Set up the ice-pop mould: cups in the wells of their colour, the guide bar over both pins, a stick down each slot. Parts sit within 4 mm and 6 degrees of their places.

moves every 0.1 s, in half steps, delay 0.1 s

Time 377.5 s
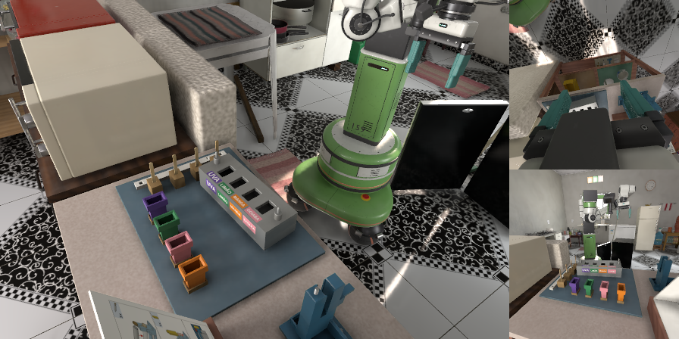C541 R605587436493599486556492418094e666548502

hold
B502502499
B508508495
B516516490
B523524485
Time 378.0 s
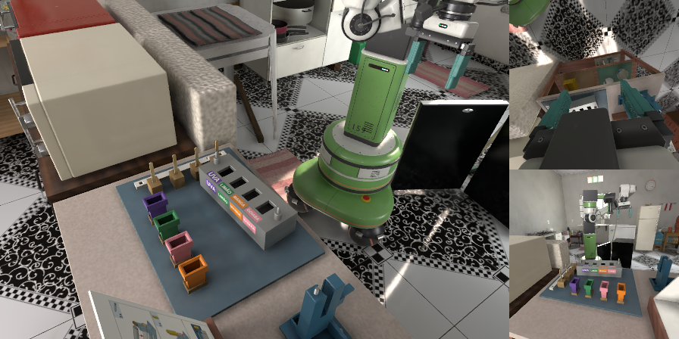C541 R604587434493599486556492417094e666548500

B529530482
B535534479
B539537476
B541540474
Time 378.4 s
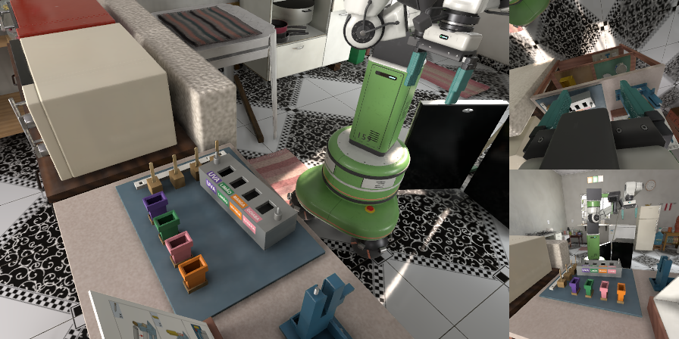C541 R599587419492599486551492415094e664548481

B541541474
B540540476
B537536477
B533532480
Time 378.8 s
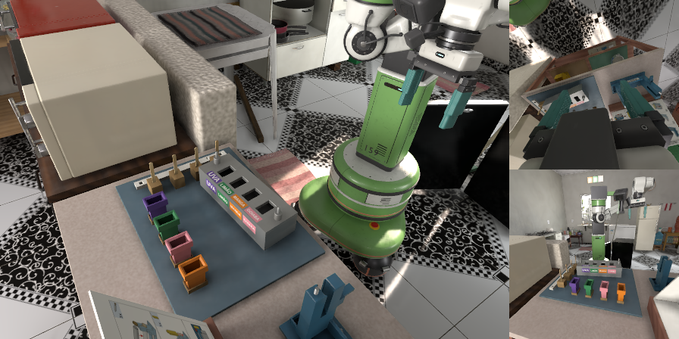C541 R588587395491599487544492410094e658548454

B527527483
B520520487
B512512492
hold
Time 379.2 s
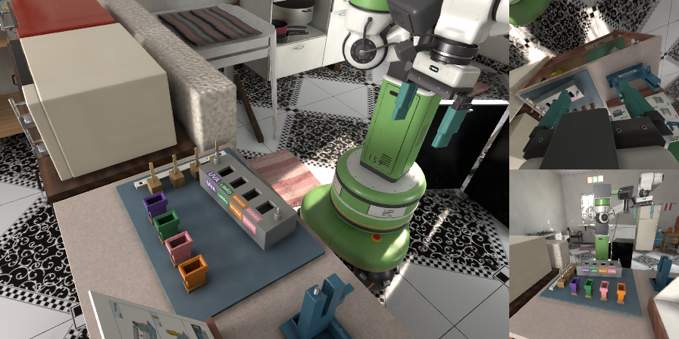C541 R580587382490599488540492408094e653548436

hold
hold
hold
hold
hold
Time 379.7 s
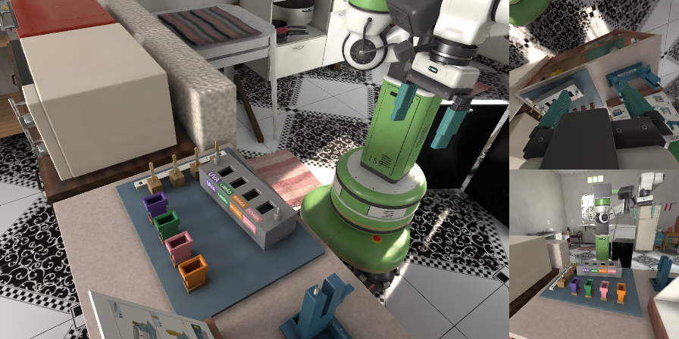C541 R580587382490599488539492408094e653548434

Re501516490
Re501540473
Re502558463
Re499564460
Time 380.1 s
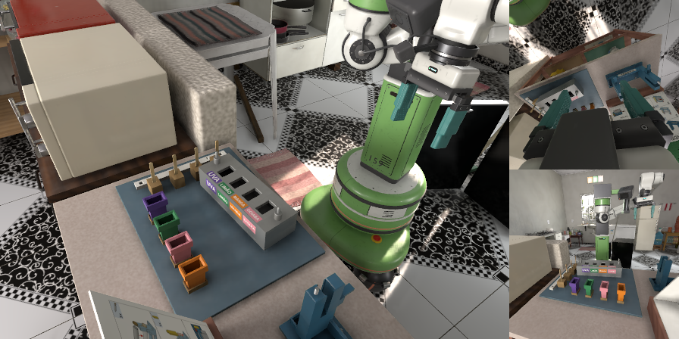C541 R580587382490599488539492408094e653551432

Re494562461
Re489562459
R500500500500500500461e484558460
R498510499501504498500
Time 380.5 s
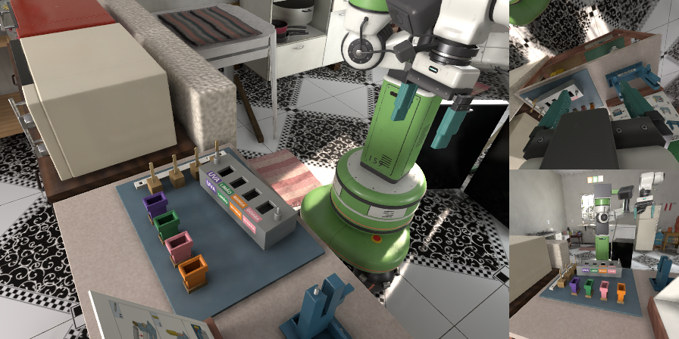C541 R580587382490599488539492408094e652565424

R496524499501512496500e498514493
R493548494500524494500e505502505
R488570490500534494500e506500508
R480590488500546492500e498518493
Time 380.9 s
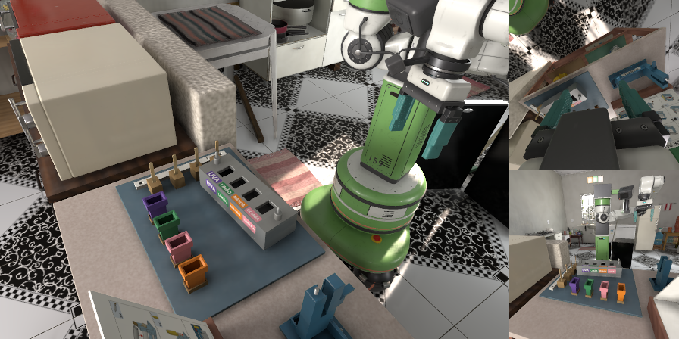C541 R579595381492599489528491404085e651570421

R473602484501554490500e486538475
R463606483501562488500
R455600483501568488500
R447590483500572485500e451558445
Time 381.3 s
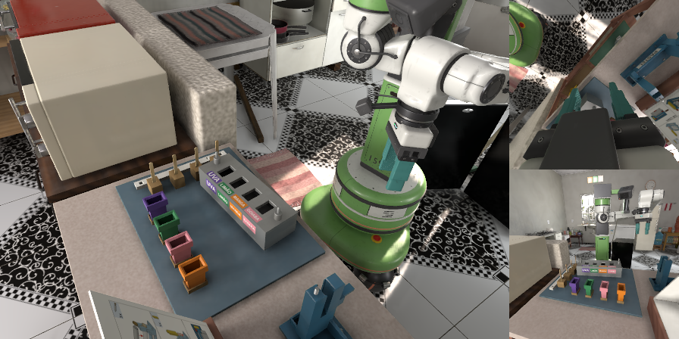C541 R573616378496600492487492401055e649576417

R500500500500500500500
R523462508e521478522
Re521468522
hold
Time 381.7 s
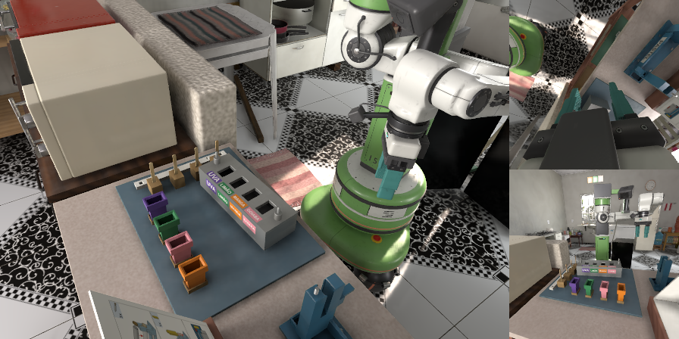C541 R572618377496600493480492402055e646581414

hold
R500498500
R496508499499506502500
R494520500498514501500
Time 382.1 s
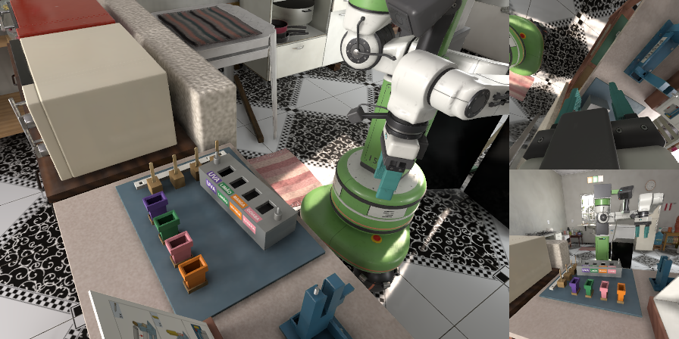C541 R571618377497600493480492402055e646579414

R488538499495524503500
R482550497493532504500
R478554498493538504500
R474548497493538504500
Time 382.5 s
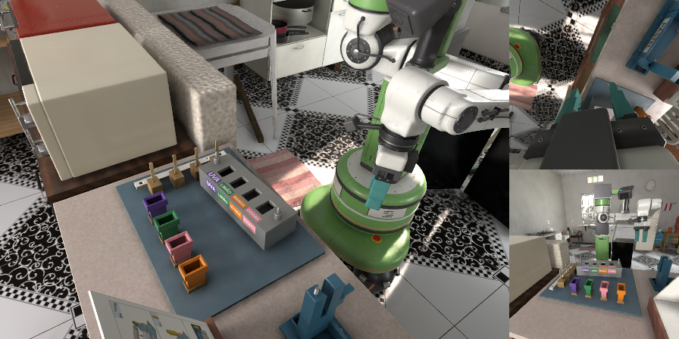C541 R568627377492599490462488408055e647585414

R468542495493538504500
R464536494493538504500e486524490
R462528493491538502500e482512484
R460522493490538499500
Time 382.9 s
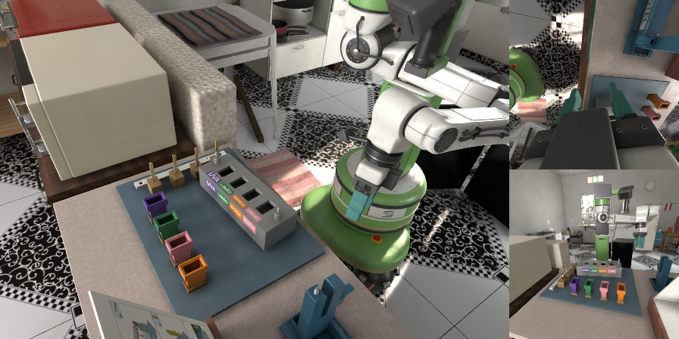C541 R562636375487598488439482423055e645593413

R457516492488538497500
R452510493490538497500
R448504492490536497500
R447500489490536499500
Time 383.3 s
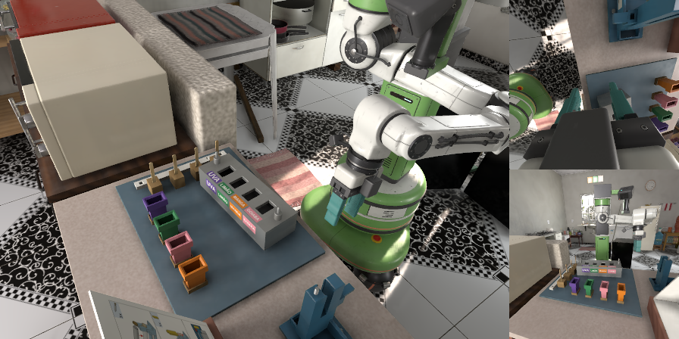C541 R553639374485598485422479442055e640594408

R445498489488538499500
R443498490488538497500e459504470
R443498490490538497500e454520472
R443498490490538497500
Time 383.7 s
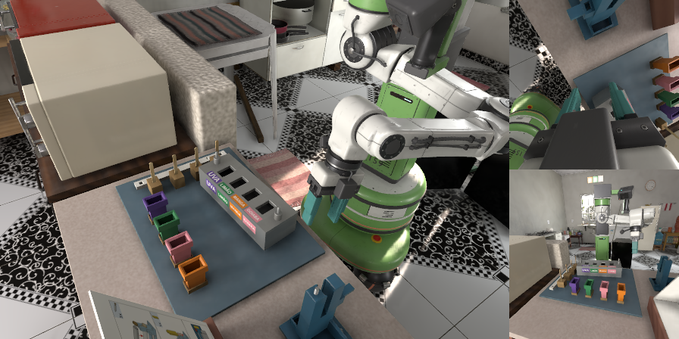C541 R540639372482597482407477470055e631594402

R445498489490536497500
R444498490488536499500
R445498489488538499500
R443500490490538497500
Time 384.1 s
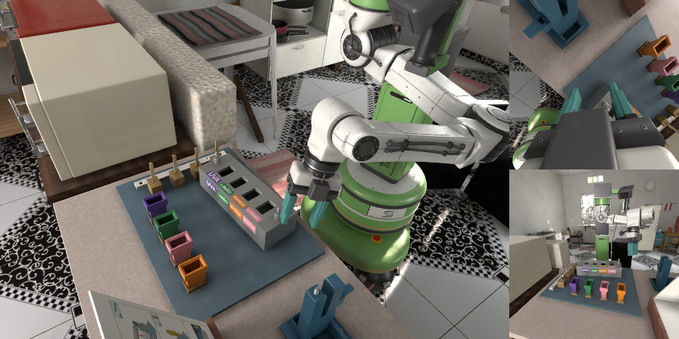C541 R529638369478596480403477498055e622596397

R443502488490538497500
R445502489490538499500
R446502487488538499500e461492483
R446504487488536497500
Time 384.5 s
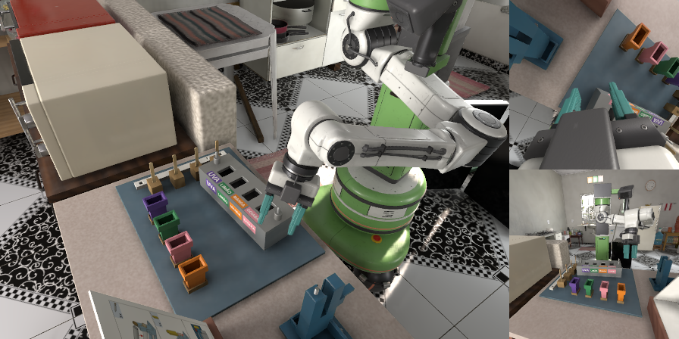C541 R517639367474594480406480526055e613596392

R446504487488536497500
R444506484490536499500
R433512479488536499500
R424516474486536498500e436498484
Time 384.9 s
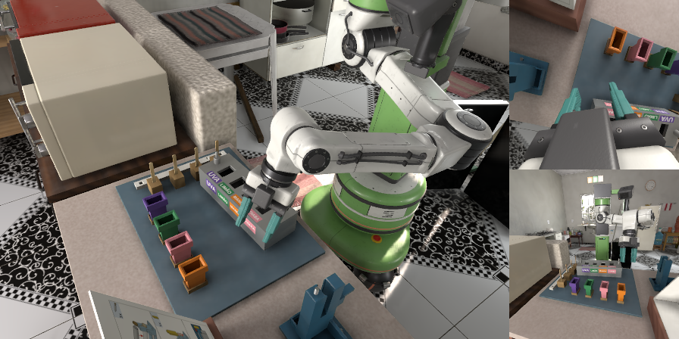C541 R507640364471594479414484549055e604595389

R419518471484536498500
R420518467484534498500
R422524467484534498500
R428524469486532498500
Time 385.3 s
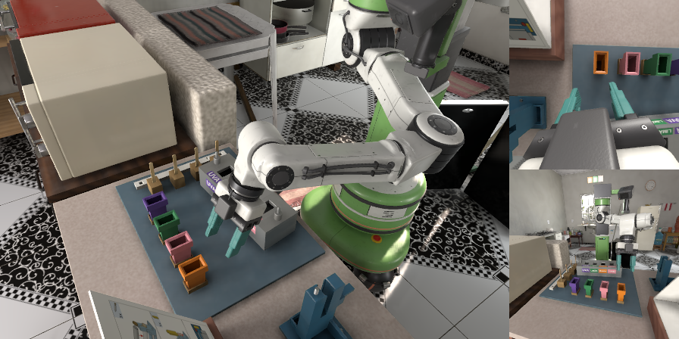C541 R488644357467592478432493573055e590596386

R446518476488524499500
R465512484492516500500e467500499
R483506493
hold
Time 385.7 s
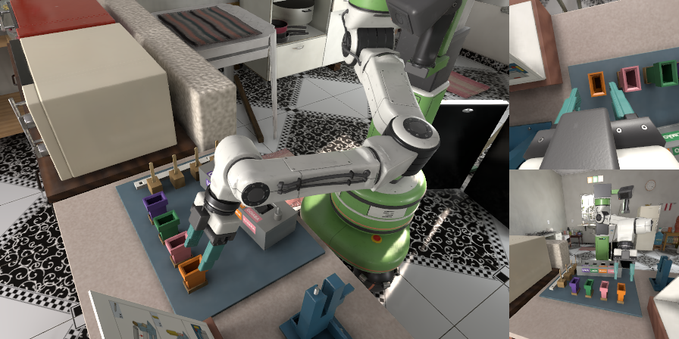C541 R478648352465591477444500583055e579597385

hold
hold
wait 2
R496510499501500496500
R492524500504500495500
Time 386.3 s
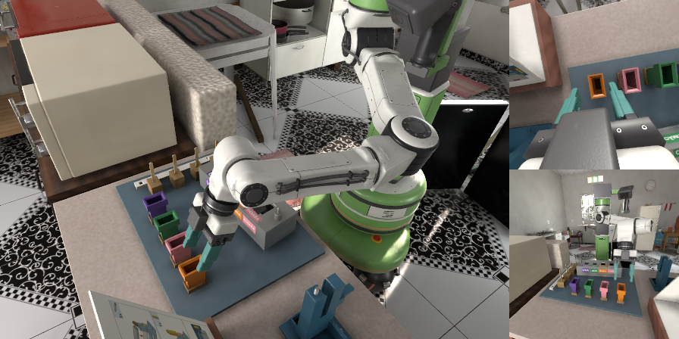C541 R478648352465590477444500583055e579597385

R490534499
R490536497501500498496
R490532497501502498500
R492526498
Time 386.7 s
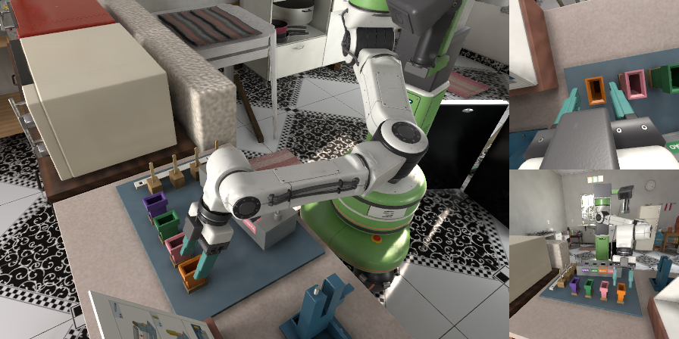C541 R475655352467592478445500583055e575600386

R497516497
hold
R500500500500500500496
R500498500
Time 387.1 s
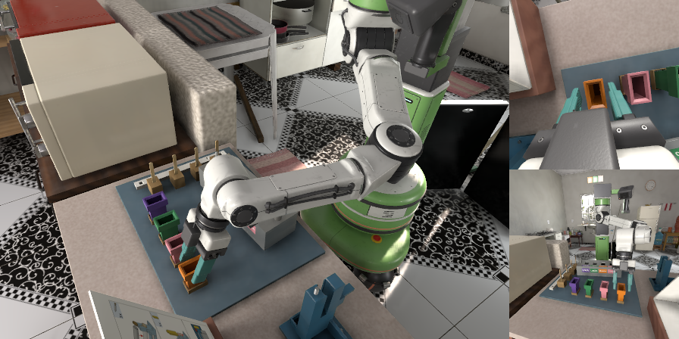C541 R475658351467592479445500584051e573602386

R500498500500500500496
hold
R500498500500500500496
hold
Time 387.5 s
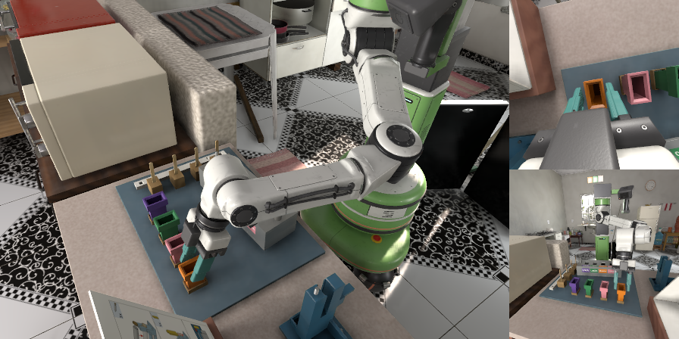C541 R475658351467592479445500584039e573602386

R500500500500500500496
hold
R500500500500500500496
hold
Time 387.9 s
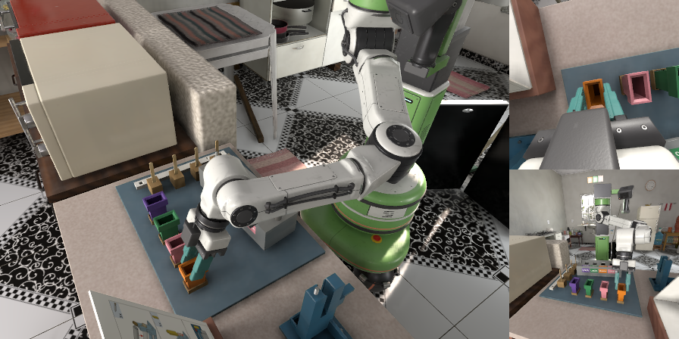C541 R475658351467592479445500584035e573602386

R499498502500500500496
R499490502
R500478500
R501462498e505472495
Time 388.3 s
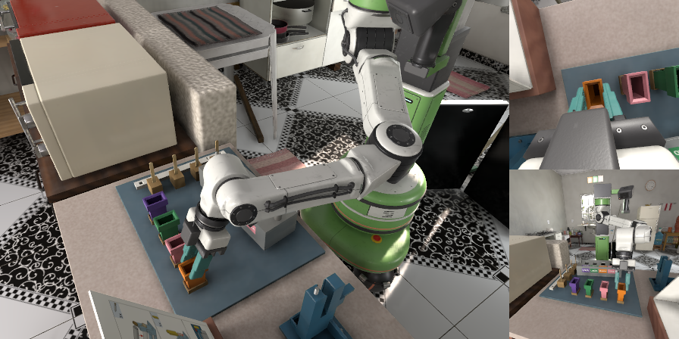C541 R475657352467592479445500584033e573602386

R505448505
R517448534500498500500
R534454564500496500500
R544460579500494500500
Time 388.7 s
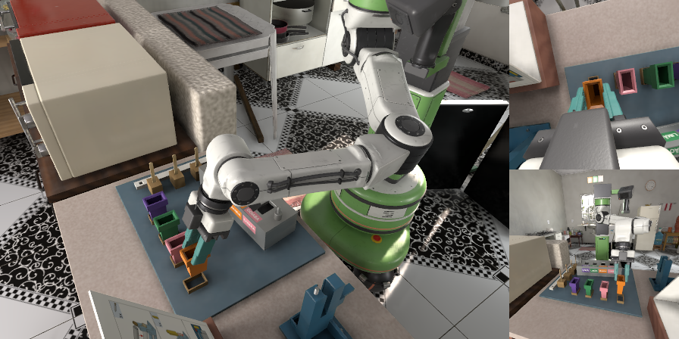C541 R476649354467592479445500583033e576596385

R545462583500494500500e551502502
R546468586502494501500e545510504
R546472586
R548474586501496498500
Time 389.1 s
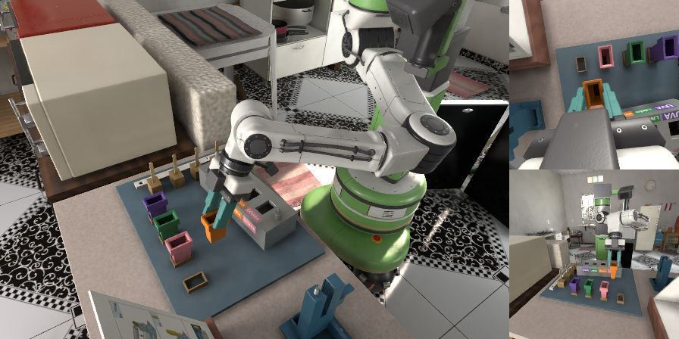C541 R485641371468592477441500581033e586595386

R548478588501494498500
R548482588501494498500e526504503
R548484588502494501500
R545490583
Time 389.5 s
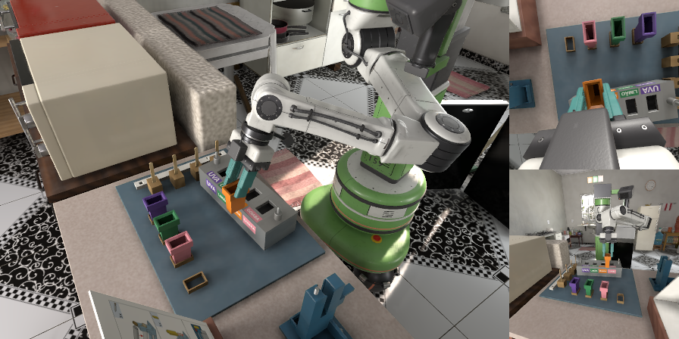C541 R495636389469592476438500579033e593595386

R541492576501496498500
R530496556
R519498537
R510500517
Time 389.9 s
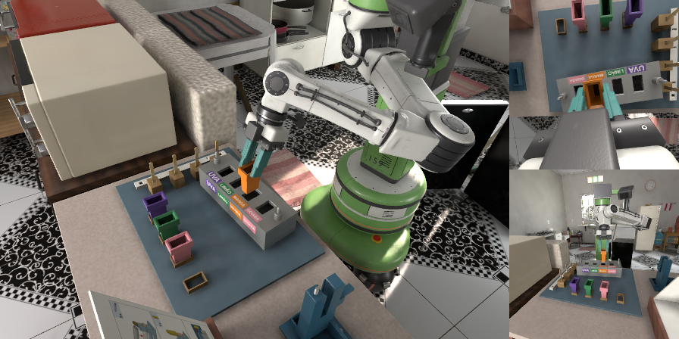C541 R504634405470592475436500577033e595595387

hold
hold
hold
R500510500498498499500
R498522499
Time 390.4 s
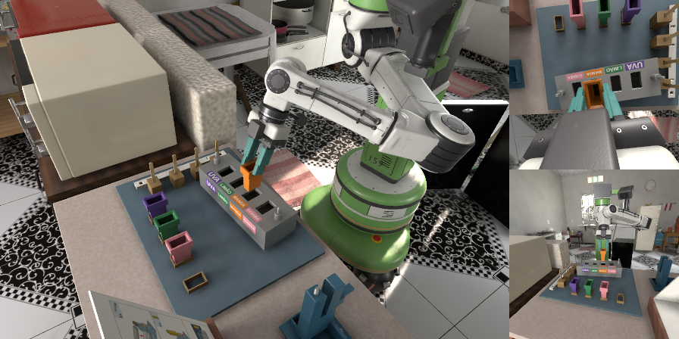C541 R504635406470592475436500577033e596596387

R498528499498500499500e499510502
R499532498499500498500e498508501
R501538498e499516504
R500546500e505528505
